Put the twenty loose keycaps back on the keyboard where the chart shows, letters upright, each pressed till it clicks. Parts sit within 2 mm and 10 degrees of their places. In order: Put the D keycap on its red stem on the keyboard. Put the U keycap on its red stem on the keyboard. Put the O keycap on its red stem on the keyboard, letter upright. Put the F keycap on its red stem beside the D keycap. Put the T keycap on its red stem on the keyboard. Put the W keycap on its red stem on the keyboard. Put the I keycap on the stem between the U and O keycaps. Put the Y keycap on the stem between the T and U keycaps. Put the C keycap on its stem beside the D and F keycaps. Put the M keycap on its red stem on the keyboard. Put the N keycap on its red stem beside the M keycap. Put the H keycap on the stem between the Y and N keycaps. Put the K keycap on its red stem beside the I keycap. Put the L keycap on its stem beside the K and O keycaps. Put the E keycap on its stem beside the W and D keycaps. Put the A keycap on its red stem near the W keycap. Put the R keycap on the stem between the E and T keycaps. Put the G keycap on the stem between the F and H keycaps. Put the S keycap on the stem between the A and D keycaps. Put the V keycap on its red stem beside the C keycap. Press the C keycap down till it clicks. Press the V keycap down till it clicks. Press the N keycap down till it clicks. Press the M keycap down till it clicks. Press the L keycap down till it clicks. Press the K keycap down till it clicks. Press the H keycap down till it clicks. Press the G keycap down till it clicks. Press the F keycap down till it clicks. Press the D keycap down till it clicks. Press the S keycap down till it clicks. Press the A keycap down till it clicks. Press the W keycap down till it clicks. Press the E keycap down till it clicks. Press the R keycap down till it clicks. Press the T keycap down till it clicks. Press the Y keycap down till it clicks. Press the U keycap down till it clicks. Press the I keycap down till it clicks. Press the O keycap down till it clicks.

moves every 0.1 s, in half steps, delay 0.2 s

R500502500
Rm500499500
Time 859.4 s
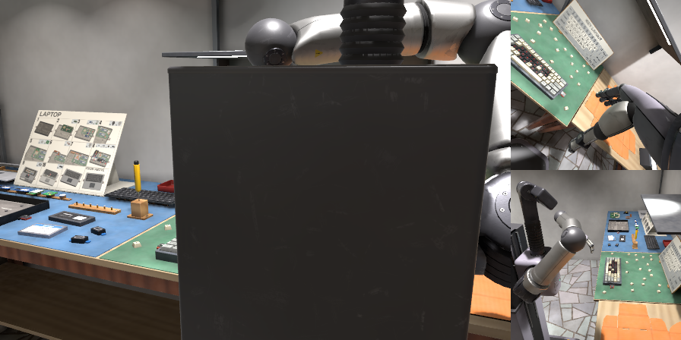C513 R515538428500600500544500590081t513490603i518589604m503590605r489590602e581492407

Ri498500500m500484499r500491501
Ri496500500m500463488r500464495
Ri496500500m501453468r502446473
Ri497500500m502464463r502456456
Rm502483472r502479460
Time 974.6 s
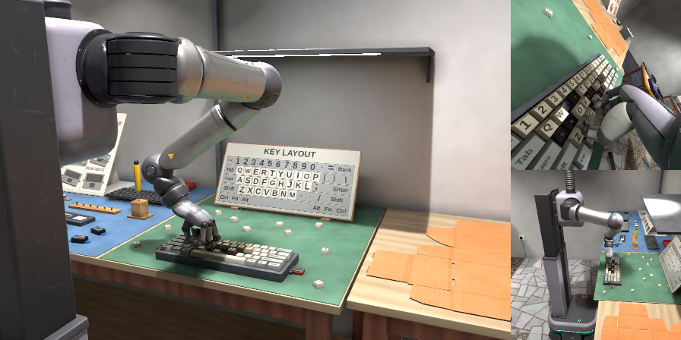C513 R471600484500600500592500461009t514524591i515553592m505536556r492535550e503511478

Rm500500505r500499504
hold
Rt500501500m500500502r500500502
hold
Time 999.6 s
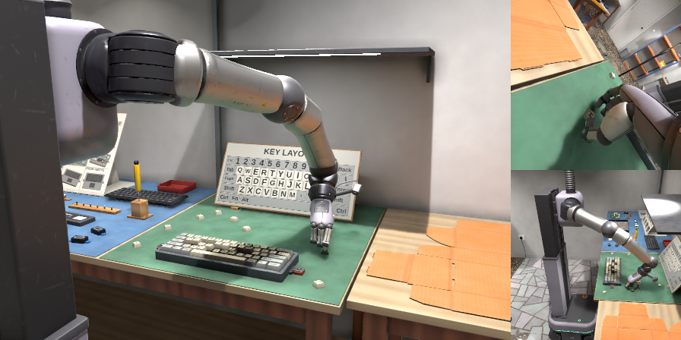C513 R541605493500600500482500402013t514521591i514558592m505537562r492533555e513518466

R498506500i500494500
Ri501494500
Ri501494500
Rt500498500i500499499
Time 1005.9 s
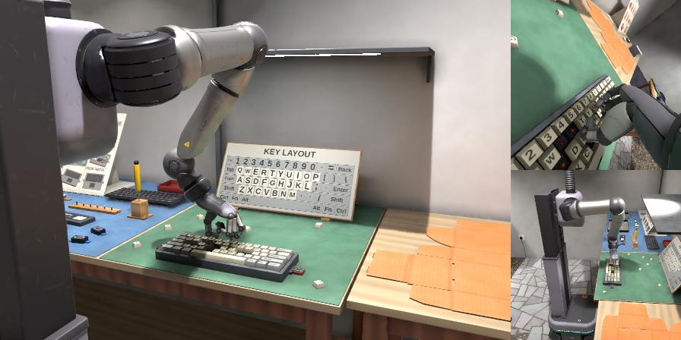C513 R482596494500600500599500489013t515521591i514557592m505537561r492534554e494490483

R479504653502374500500
R478510655502370500500
R478516655502370500500
R478518655502370500500
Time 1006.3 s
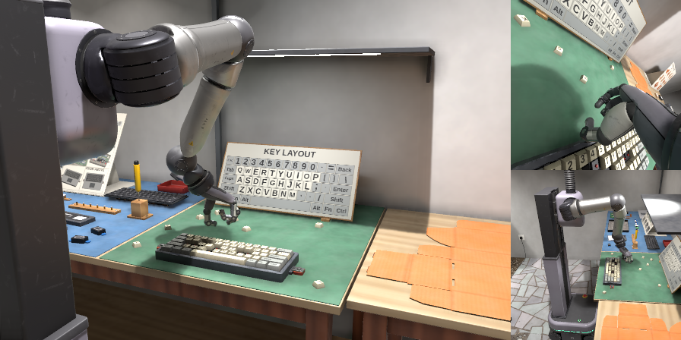C513 R479597518499600499584501555013t515521591i514557592m505537562r492534555e488488485

R478516655502370500500
R478510655502370500500
R480504645502376500500
R483502629500388498500
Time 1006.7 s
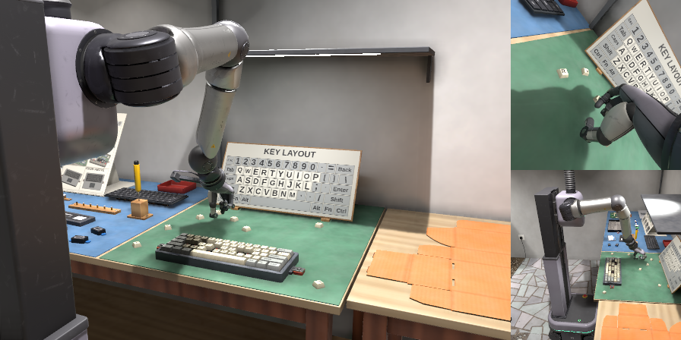C513 R476599541499600500534500594013t515521591i514557592m505537562r492534555e487490486

R489504602500410498500
R492504574500434500500
R497508542500462500500
R499508518
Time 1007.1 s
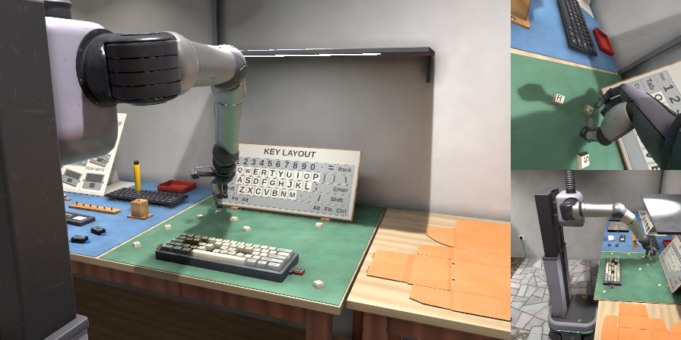C513 R473600564501600499469501595013t515521591i514557592m505537562r492534555e484505488

R499508506502494500500
hold
hold
hold
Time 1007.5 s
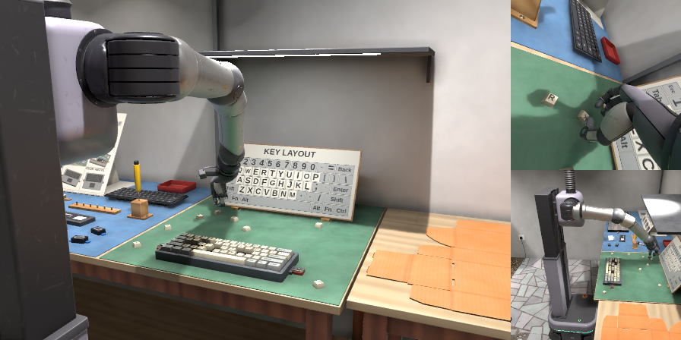C513 R473600566500600500461500592013t515521591i514557592m505537562r492534555e484510488

hold
R498510498
R496520497
R496528497500498500500
R496530497
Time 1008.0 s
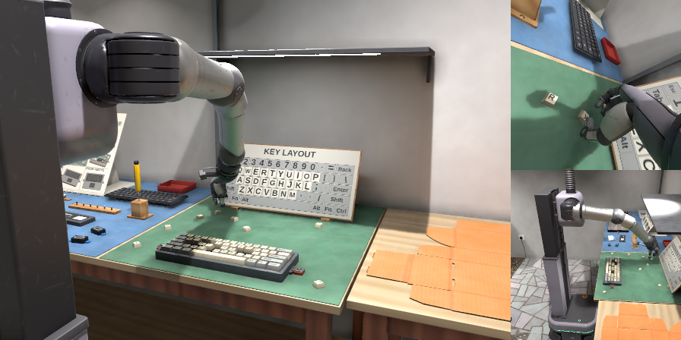C513 R473601566500600500461500592013t515521591i514557592m505537562r492534555e484511488

R498528498
R498522500t500504500i501495500
Rt500505500
Ri501495500
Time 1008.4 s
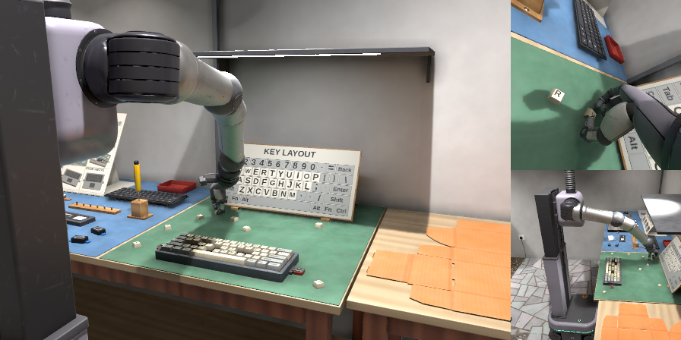C513 R472605566500600500461500592013t515521591i514557592m505537562r492534555e483516488

Rt500503500i501495500
Ri500495500
Rt500498499i500499499
Rt500501498i500497498m500500499r500500499
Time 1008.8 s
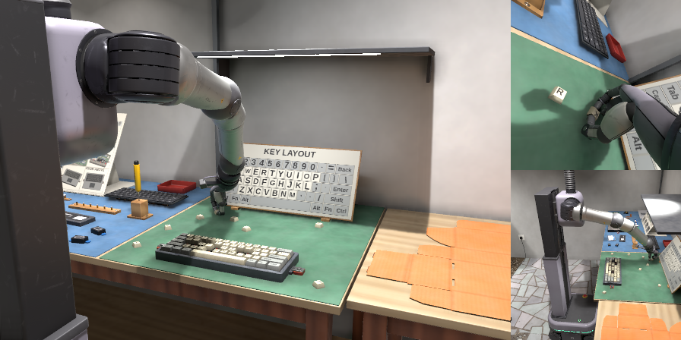C513 R472607566500600500461500592006t515525591i515552592m505537562r492534555e482518487

Rm500500497r500500497
Rt500503499
Rm500500497
Rm500500497r500500498
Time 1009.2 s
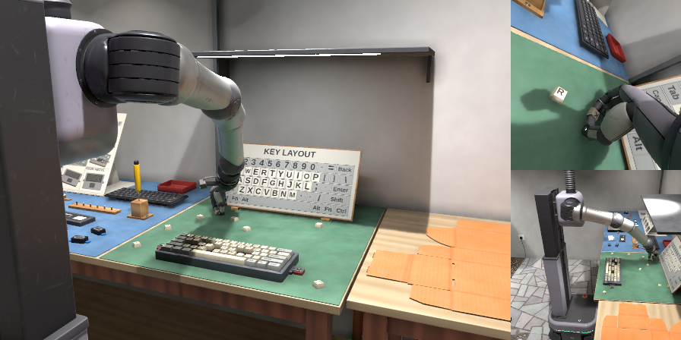C513 R472607566500600500461500592007t515524590i515551591m505537561r492534554e482518487

Ri501497499
hold
Rm500500498r500501498
hold
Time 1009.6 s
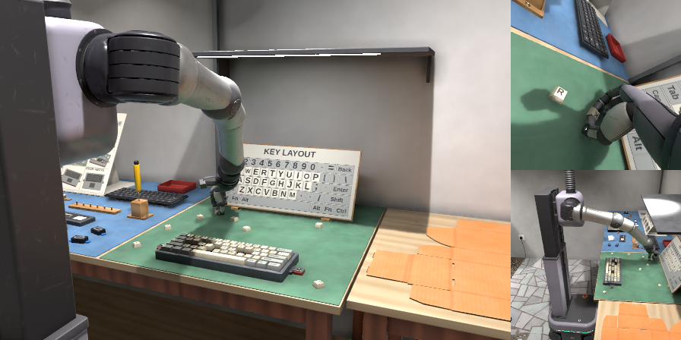C513 R472607566500600500461500592006t515525590i515551592m506537557r492534551e482518487

R498498500
R498494500
R501482494500508500500
R503468482500522500500
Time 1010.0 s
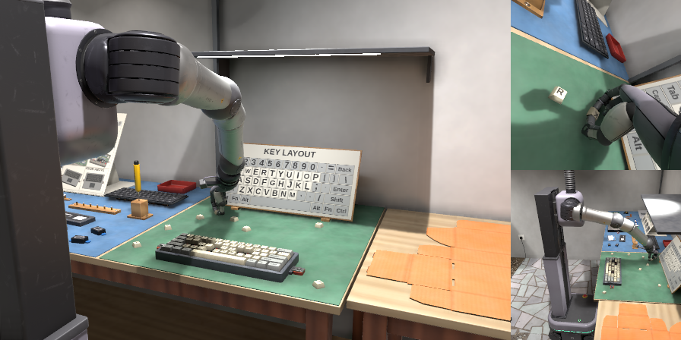C513 R472607566500600500461500592006t515525590i516551592m506537555r492535549e482518487

R506462466500546500500
R511466445500572500500
R514478425500596500500e468392511
R521488410500614500500e445408511
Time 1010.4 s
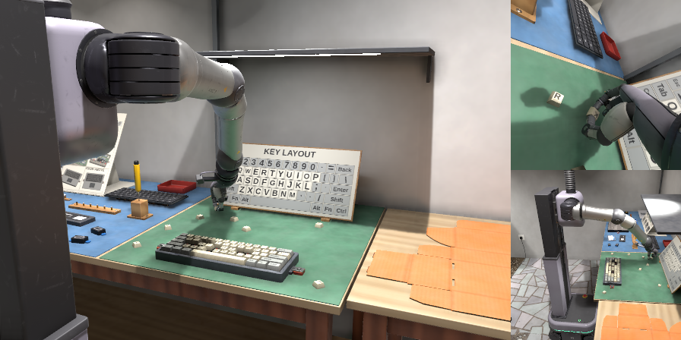C513 R473603564500600500471500596006t515525590i516551592m506537555r492535549e484509488

R527494401498626498500e431428511
R530498395498632498500e448454508
R528498395496634497500e471474503
R524498392496634497500e490486500
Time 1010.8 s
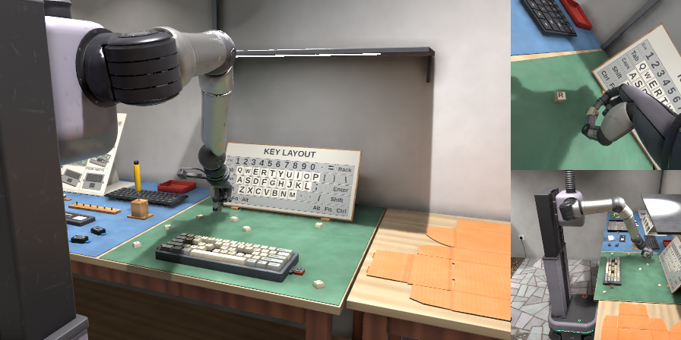C513 R476599549499600501538500592006t515525590i516551592m506537555r492535549e476491490

R522496394496634497500t501503499i500496499
R519492396496634499500
R517490395498632500500
R517488397498632500500
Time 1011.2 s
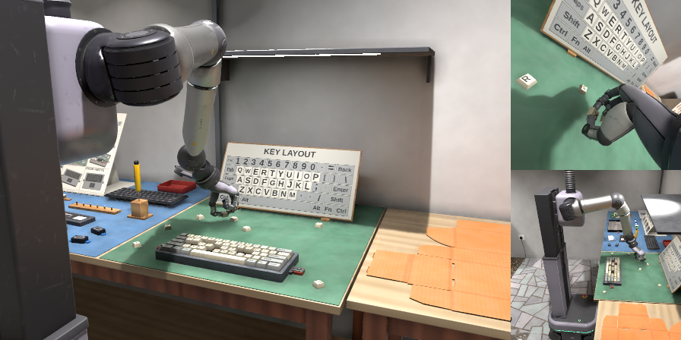C513 R480598534500600501588500548006t515525590i516550592m506537555r492535549e475489490

R517490399498632500500
R519496400498634500500
R519500400500634502500e562510480
R519502400500634502500e572506471
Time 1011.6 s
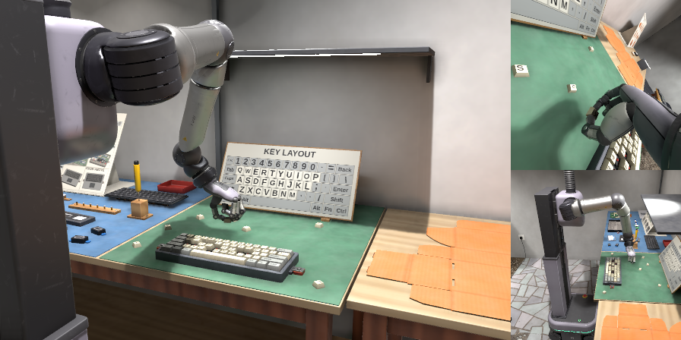C513 R484596515500600501594500466006t515525591i515550592m506537555r492535549e482490488

R518502402500634502500e579500463
R518502402500634500500
R520504406500630500500
R519504412500622500500
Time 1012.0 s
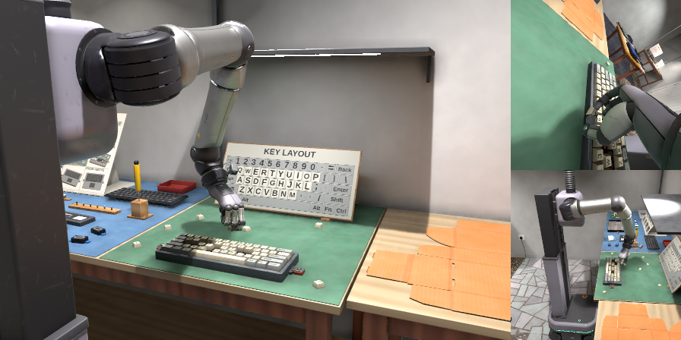C513 R488596498500600500544500410006t515525591i515550592m506537555r492535549e494490483

R515504423500604500500
R510508441500580502500
R507510461498554502500
R503512480
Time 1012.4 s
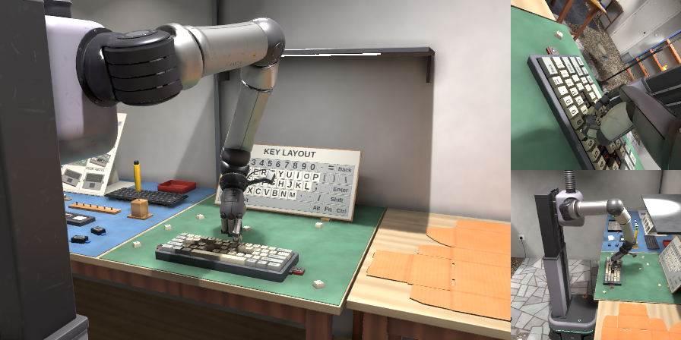C513 R491596485501600500485501401006t515525591i515550592m506537555r492535549e506490474

R499510492
R498508500
hold
hold
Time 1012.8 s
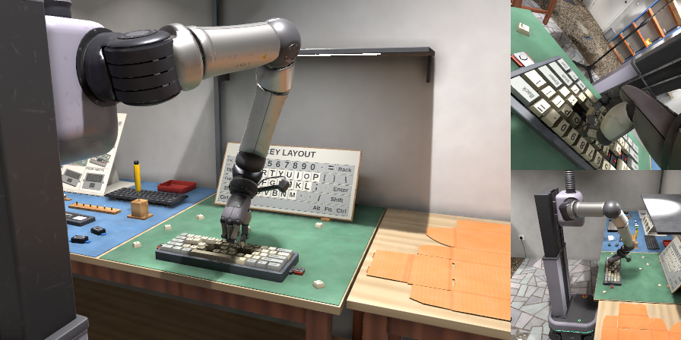C513 R492598480500600499462499407006t515525591i515550592m506537555r492535549e511491469

hold
hold
R498506500502502498500
R498508500
R498510500
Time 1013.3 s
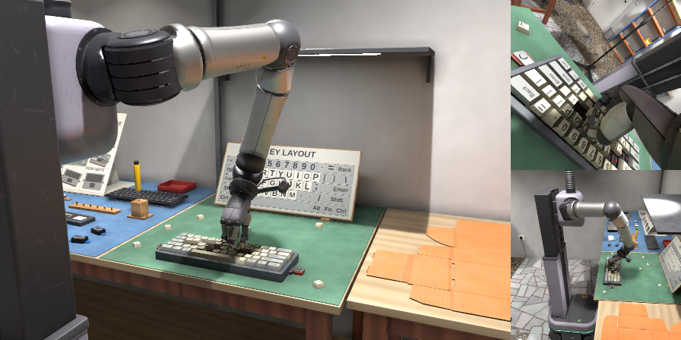C513 R492598480500600499462499407006t515525591i515550592m506537555r492535549e511491470

R498510500
hold
R498506500t499502499
Rt500501500i500499500
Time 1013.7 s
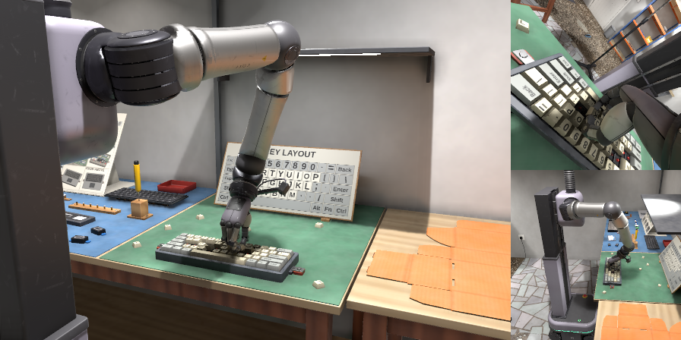C513 R492599481500600500461500408006t515525591i515550592m506537555r492535549e511492470

Rt500499500i500501500
Rt500498500i500502500
Rt500496500i500504500
hold
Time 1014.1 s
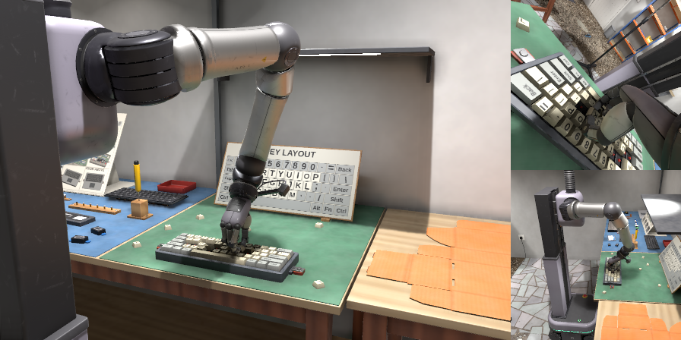C513 R492600481500600500461500408007t515524591i515551592m506537555r492535549e511492470

Rt500499500i500504500m500500502r500499502
hold
hold
Ri499501500
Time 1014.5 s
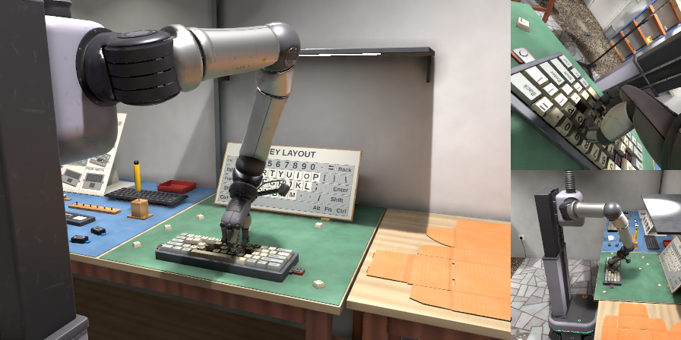C513 R492600480500600500461500408012t515521591i515555592m506537556r492534550e511492470

Rt500501500
hold
hold
hold
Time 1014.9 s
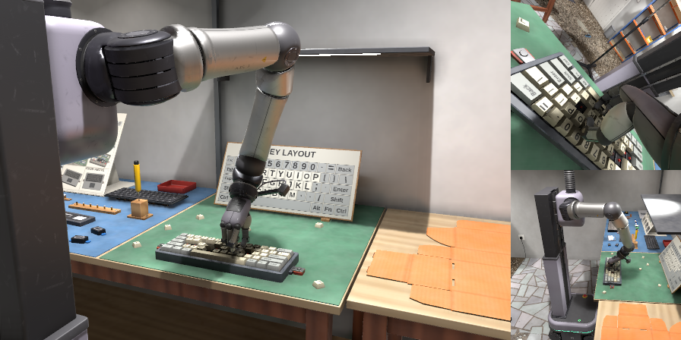C513 R492600481500600500461500408012t515522591i514556592m506537557r492534551e511492470

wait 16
R498494500
R500488500500498500500t500499500i500502500m500500501r500500501
R507484495500486500500m500500503r500500502
R514484488500472500500i500501499m500500504r500500503
R528488478500448500500r500500503
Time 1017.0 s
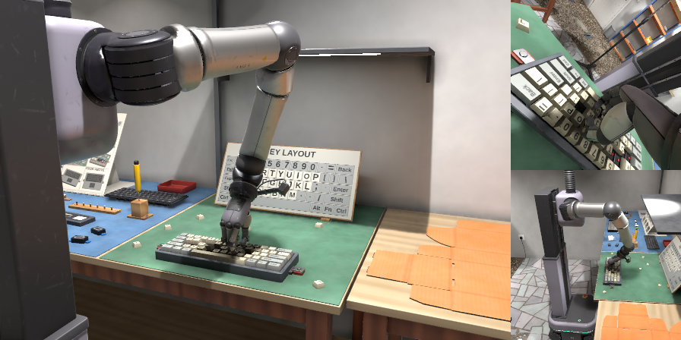C513 R492598480500600500462500408012t515522591i514557592m506537558r492534552e511491469

R539492470500426500500t499500500m500500502e480470513
R553496464498406500500
R560498459498394498500m500500501
R564498456498386498500
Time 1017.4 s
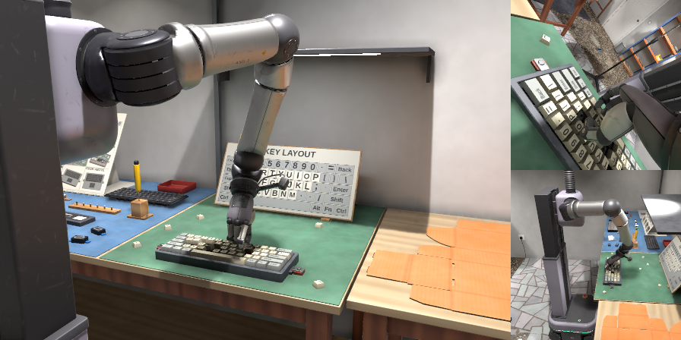C513 R497596477500600501492501400013t515522591i514557591m506537561r492534555e509487471

R564500456500384500500
R566500456500384500500
R564500456500384500500
R564500454498384500500
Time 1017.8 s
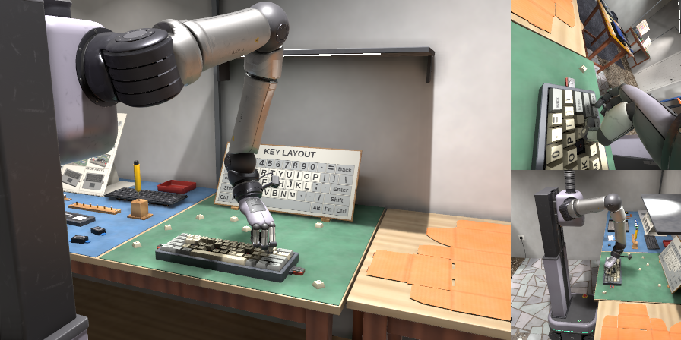C513 R507596471500600500547500411013t514522591i514557591m506537562r492534555e505483473

R562500454498382500500
R562500454500382500500e537506470
R560502455500384500500e561510449
R556506459502392502500
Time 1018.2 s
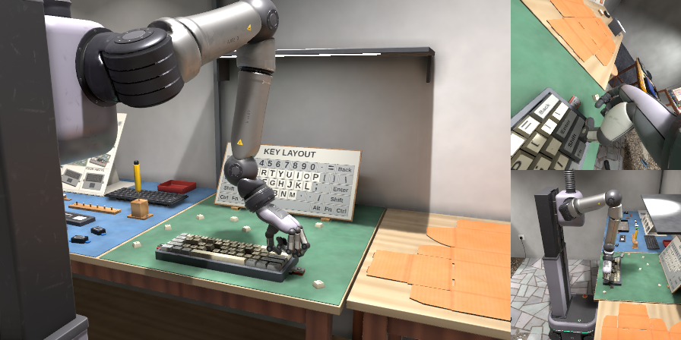C513 R520596462501600499595499468013t514522591i514557591m506537562r492534555e503480474

R551512462502402502500
R539520470502420500500
R528524478502440500500
R514522486500464500500
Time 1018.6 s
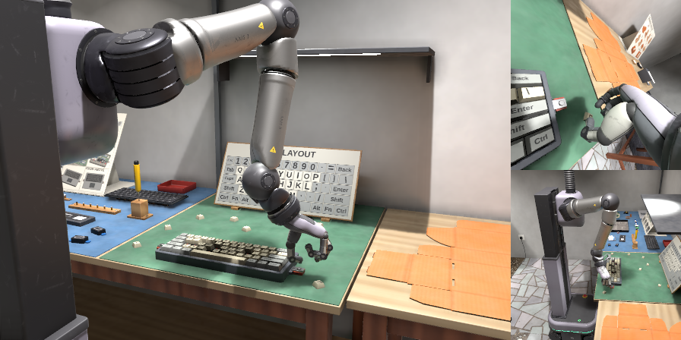C513 R529597455500600499596500528013t514522591i514557591m506537562r492534555e513483464

R507518493500482500500
hold
hold
hold
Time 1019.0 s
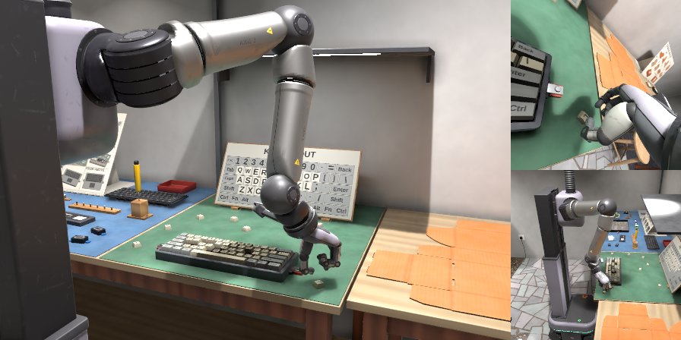C513 R532600453500600500588500547013t514522591i514557591m506537562r492534555e516487462

hold
hold
R498512500500504500500
R498522500500506500500
R498530500
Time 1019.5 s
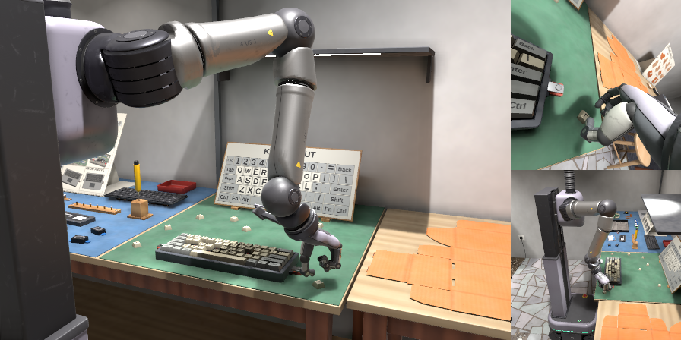C513 R532601453500600500588500547013t514522591i514557591m506537562r492534555e517488462

R498530500
R498526500
R498520502t500504499i500496500
Rt501505499i501495500
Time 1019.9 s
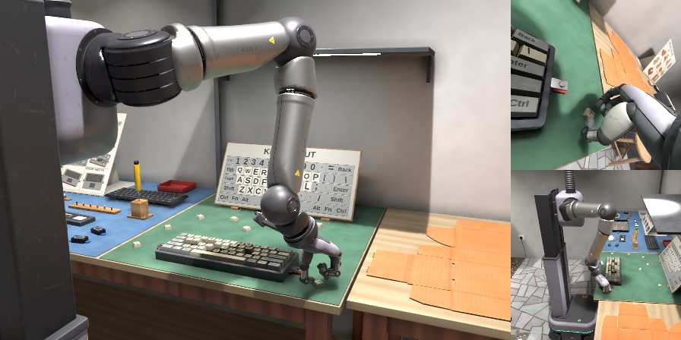C513 R532605453500600500589500545013t514522591i514557591m506537562r492534555e517491462

Rt501505500
R498504500i500495500
Rt500501500i500495500
Rt500497500i499500500
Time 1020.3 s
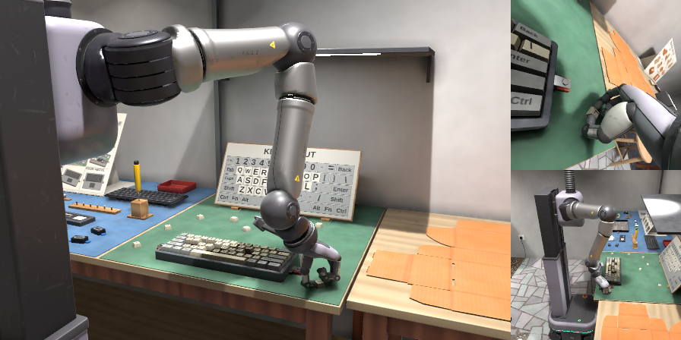C513 R532607453500600500589500545005t515526591i515552591m506537562r492534555e518494462

Rt500500499i501498499m500500499
Rm500500497r500500498
Rt500503499i501497499
Ri500497499m500500497r500500497
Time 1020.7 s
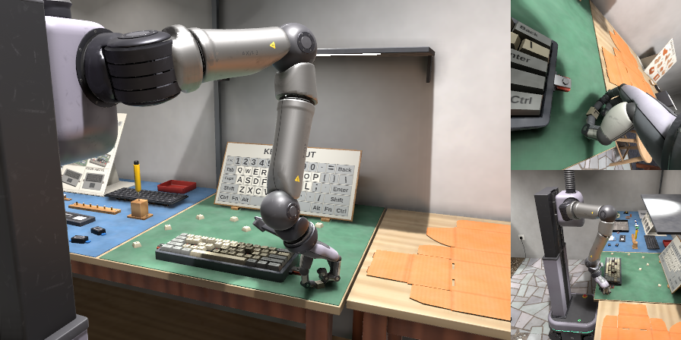C513 R532607453500600500589500545006t515525590i515551591m506537561r492534555e518494462

Ri500496499m500500497
Rr500500498
Rm500500498r500500498
hold
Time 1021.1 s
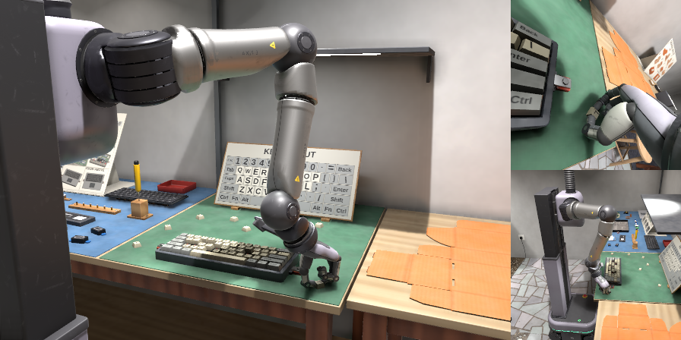C513 R532607453500600500589500545006t515525590i515551592m506537558r492534552e518494462

Rm500500499r500501499
R498500500
R498494500
R498484500
R498472502
R493462505500494498500
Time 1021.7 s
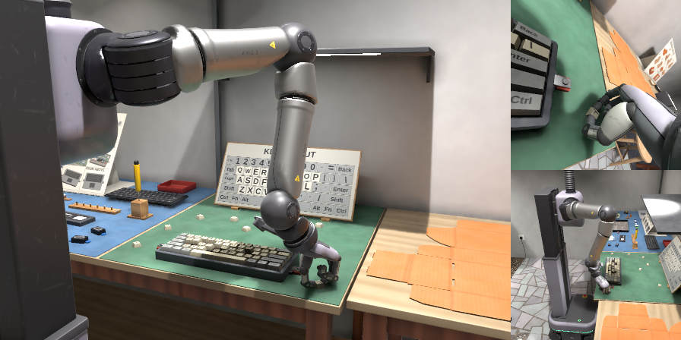C513 R532606453500600500589500545006t515525591i515550592m506537556r492535550e518493462

R487456508500480498500
R475460518500458500500
R463468528500432500500
R449478538500408500500
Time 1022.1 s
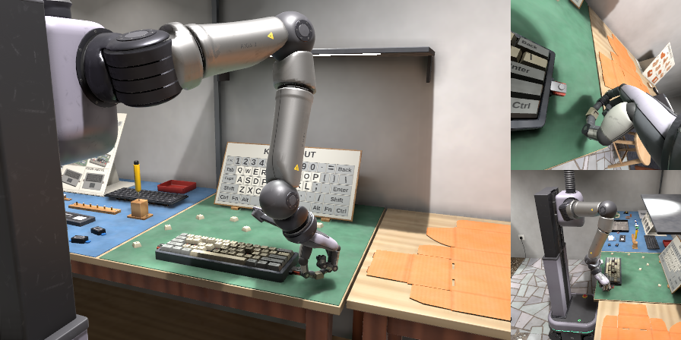C513 R531601453500600500587500548006t515525591i515550592m506537556r492535550e516488462

R438488542500392500500
R431496547500382500500
R431500549500376502500
R429500551500374502500
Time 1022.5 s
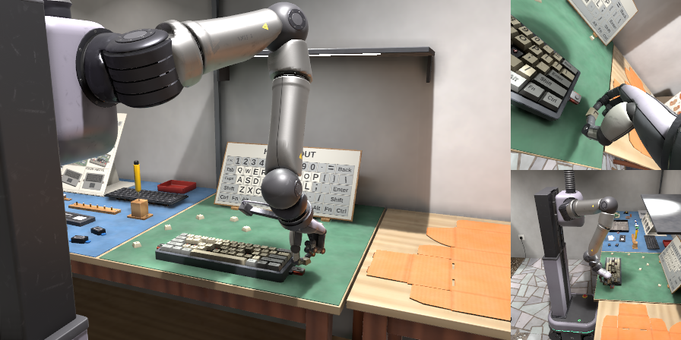C513 R523596460501600500549500587006t515525591i515550592m506537556r492535550e512485467

R429502549500374502500
R429502549500374502500e436510558
R429502549500374502500e425510560
R431502547500378500500e419510558
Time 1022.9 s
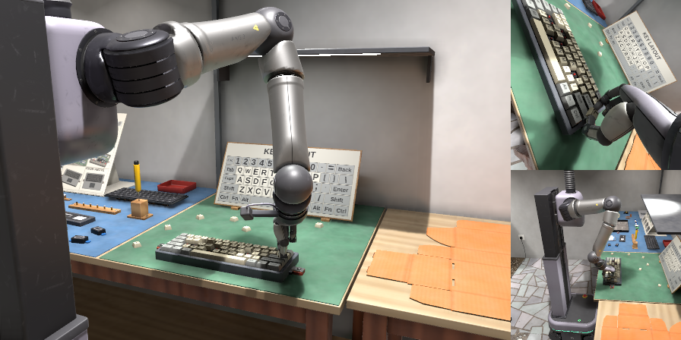C513 R512596468501600500480500598006t515525591i515550592m506537556r492535550e504486475

R434502544500388500500e418508551
R445504537500404500500
R457506529500426502500
R470510519500450502500
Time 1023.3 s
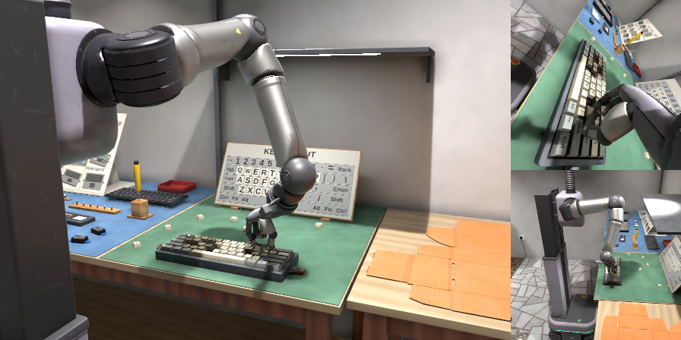C513 R501596476501600500422500563006t515525591i515550592m506537556r492535550e491488484

R484512510
R493510503500490500500
hold
R498504500
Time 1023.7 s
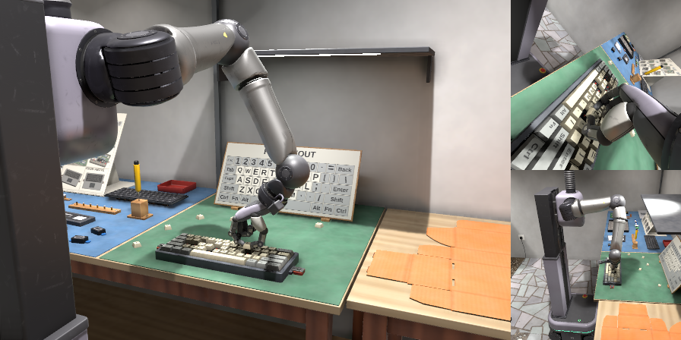C513 R496597479500600500408500539006t515525591i515550592m506537556r492535550e486490487

hold
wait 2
R498506500
R498508498
R498510498
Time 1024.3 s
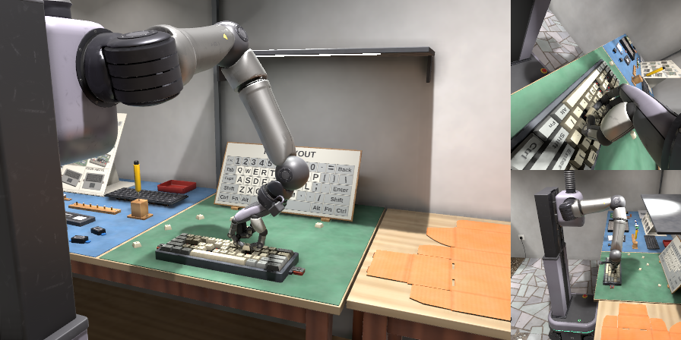C513 R496598479500600500408500538006t515525591i515550592m506537556r492535550e486491487

R498510500
hold
Ri500498499
Rt500501500i500499500
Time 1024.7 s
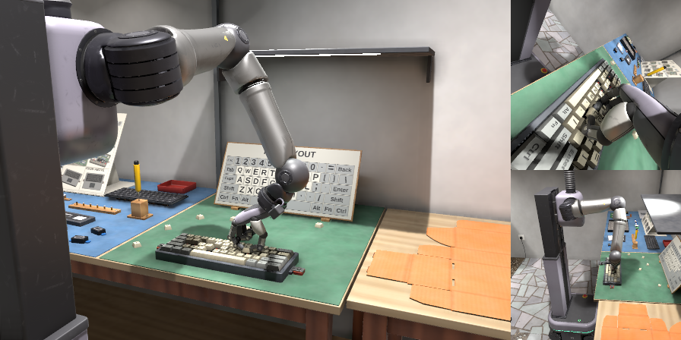C513 R496599479500600500408500538006t515525591i515550592m506537556r492535550e487491487

R498502500t500499500i500501500
Rt500497500i500502500
Rt500496501i500504500
Rt500498500i500505500m500500501r500500501
